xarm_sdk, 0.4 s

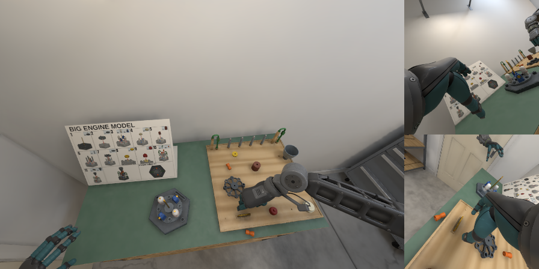R 358 -207 86, -2 1 -100, -8 100 1, 38, tips 15 10 124, 15 83 126, 6 44 74, -10 40 66. L 298 375 150, 64 -42 -64, -55 34 -76, 96, tips 15 12 123, 21 -106 124, 4 -106 125, -13 -107 122. Base. Camera 235 -9 722, 62 -8 -78, -12 -99 0
right.set_servo_cartesian([358.3, -206.8, 86.4, 179.6, -1.2, -175.4])
right.set_gripper_position(336)
right.move_thumb(15.3, 10.4, 124.4)
right.move_index(14.7, 83.1, 125.7)
right.move_middle(6.5, 43.5, 73.9)
right.move_ring(-9.9, 40.0, 65.8)
left.set_servo_cartesian([298.3, 375.5, 149.7, -130.1, -0.8, -123.0])
left.set_gripper_position(850)
left.move_thumb(15.1, 12.0, 123.1)
left.move_index(21.1, -105.7, 124.2)
left.move_middle(4.0, -106.2, 125.3)
left.move_ring(-12.5, -106.9, 121.5)
base.move(0.0, 0.0, 0.0)

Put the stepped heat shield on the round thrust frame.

right.set_servo_cartesian([352.1, -308.8, 75.2, 179.6, -7.3, -184.3])
right.set_gripper_position(337)
right.move_thumb(15.5, 9.9, 124.3)
right.move_index(14.6, 83.1, 125.7)
right.move_middle(6.5, 43.6, 73.7)
right.move_ring(-9.9, 40.0, 65.9)
left.set_servo_cartesian([298.8, 375.6, 150.0, -130.1, -0.8, -122.9])
base.move(-0.2, 0.0, 0.0)
